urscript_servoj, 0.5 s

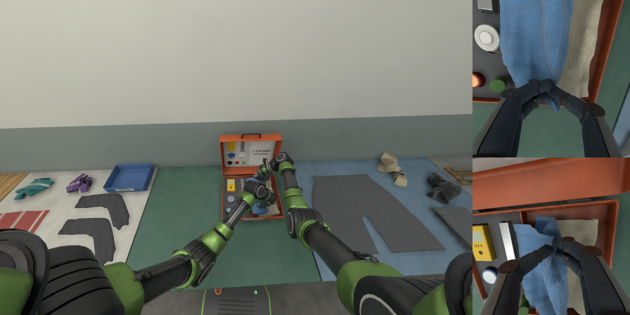R joints 0 32 53 48 -85 78, 678 -125 80, 13 14 -98, 9 -99 -13, 0, tips 0 -5 141, 12 6 145, -12 7 145. L joints -36 16 80 30 -65 122, 510 -142 79, 12 -3 -99, 8 -100 4, 0, tips 0 6 142, 12 -5 144, -12 -7 145. Torso joints 728. Base. Camera 114 2 913, 67 3 -75, 4 -100 0
servoj([0.0076, 0.5666, 0.9319, 0.8405, -1.4844, 1.3529]) # right
rq_move(255) # right
set_thumb([0.000, -0.005, 0.141]) # right
set_index([0.012, 0.006, 0.145]) # right
set_middle([-0.012, 0.007, 0.145]) # right
servoj([-0.6249, 0.2841, 1.3891, 0.5269, -1.1264, 2.1366]) # left
rq_move(255) # left
set_thumb([0.000, 0.006, 0.142]) # left
set_index([0.012, -0.005, 0.144]) # left
set_middle([-0.012, -0.007, 0.145]) # left
set_torso([0.728])
set_base([0.000, 0.000, 0.0000])

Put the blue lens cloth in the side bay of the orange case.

servoj([0.0678, 0.5865, 0.8306, 0.8524, -1.4584, 1.2378]) # right
set_thumb([0.000, 0.009, 0.134]) # right
set_index([0.012, -0.007, 0.138]) # right
set_middle([-0.012, -0.006, 0.139]) # right
servoj([-0.6856, 0.3470, 1.2397, 0.4920, -1.0167, 2.1457]) # left
set_thumb([0.000, -0.008, 0.134]) # left
set_index([0.012, 0.008, 0.138]) # left
set_middle([-0.012, 0.006, 0.138]) # left
set_base([0.000, 0.000, 0.0003])
